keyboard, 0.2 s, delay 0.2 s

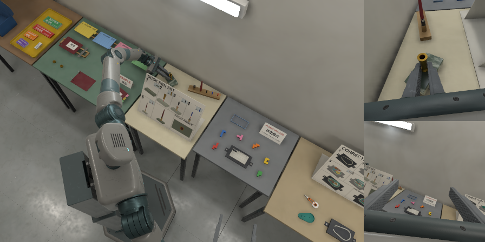R 258 1242 114, 29 7 95, 95 -12 -28, 128. L -50 1696 1122, 76 59 -28, -35 0 -94, 16. Base. Camera 1738, 2 91 42, 100 -2 0

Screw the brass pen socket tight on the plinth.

L> r2 i1 j3 z20
